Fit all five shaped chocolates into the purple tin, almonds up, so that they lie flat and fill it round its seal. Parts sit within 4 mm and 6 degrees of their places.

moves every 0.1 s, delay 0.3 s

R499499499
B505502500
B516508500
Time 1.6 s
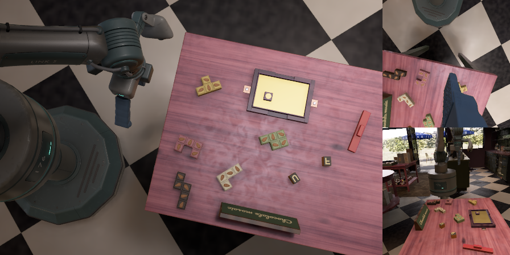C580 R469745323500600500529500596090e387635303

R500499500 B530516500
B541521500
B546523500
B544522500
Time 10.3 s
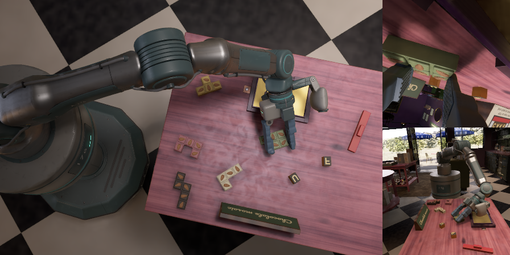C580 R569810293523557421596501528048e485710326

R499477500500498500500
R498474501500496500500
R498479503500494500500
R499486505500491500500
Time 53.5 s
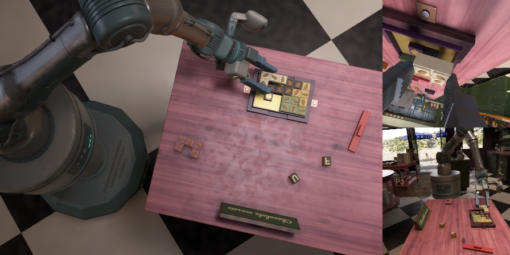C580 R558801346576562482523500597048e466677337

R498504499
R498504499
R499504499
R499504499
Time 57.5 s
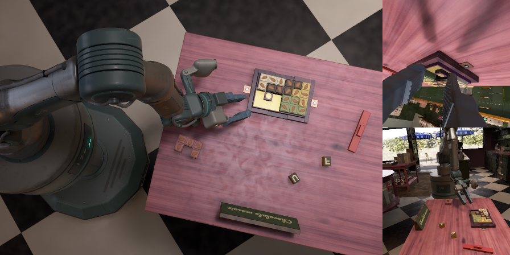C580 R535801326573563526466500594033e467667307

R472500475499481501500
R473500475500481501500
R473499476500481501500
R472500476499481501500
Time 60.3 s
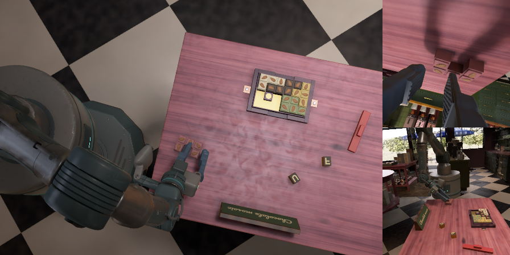C580 R499806295528566570407500538033e459671261

R499505500
R500502500
R501501500
hold
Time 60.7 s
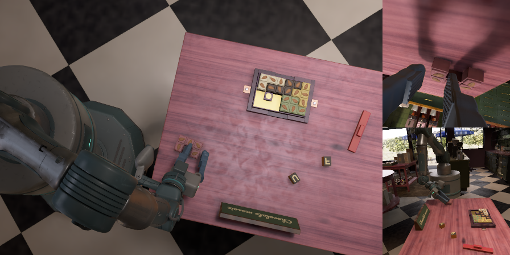C580 R499809294528566570408499539033e461674260

R499500501
R499499501500500499487
R499499501
hold
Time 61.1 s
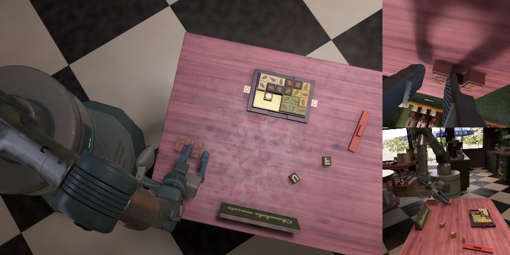C580 R500810294528566570408499539033e461675260

hold
R499498501
R499492501500500500496
R500485501
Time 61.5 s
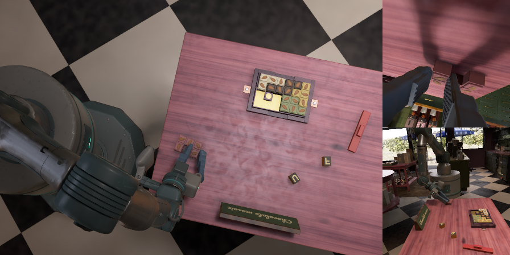C580 R499810294529565570408500539023e461675260

R501477501499501500500
R502473502500504500500
R504478504500507500500
R507486506501510500500
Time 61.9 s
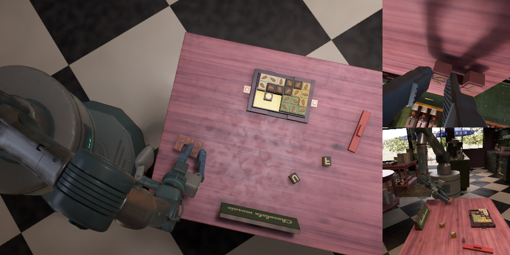C580 R500804294529566569408500539022e458670262

R511492508501514500500
R512497508500517499500
R512499509500518499500
R512498509500519500500
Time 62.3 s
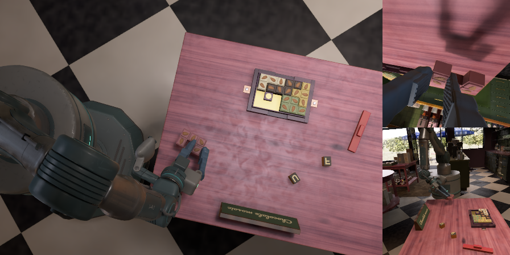C580 R502798296537566566413499550022e455664265

R513498508500519500500
R513499508500519499500
R513499508500519499500
R512498508500519500500
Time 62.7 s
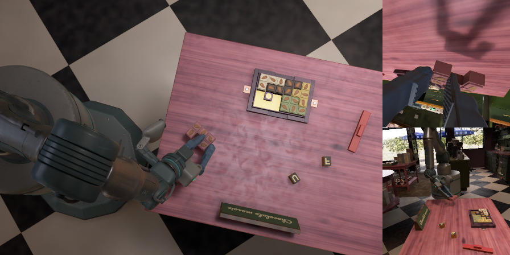C580 R508798299553566553430499572022e456662271

R512498508501519500500
R512498508501519499500
R512499507500519499500
R512498507500519500500
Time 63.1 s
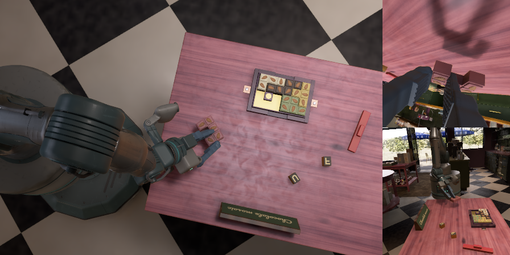C580 R514798302566566536453500588022e458661281

R511498508500519500500
R511498508500519499500
R512498507500519499500
R512498506500519500500
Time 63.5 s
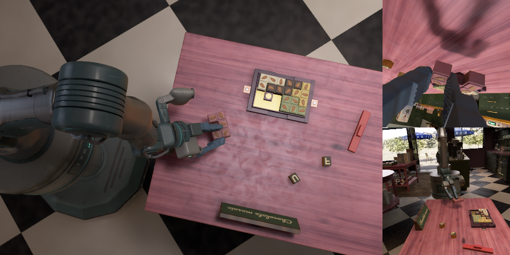C580 R520798306574566513483499598022e461661297

R511498506500519500500
R510498507500519500500
R510499507500519500500
R510499507500520500500
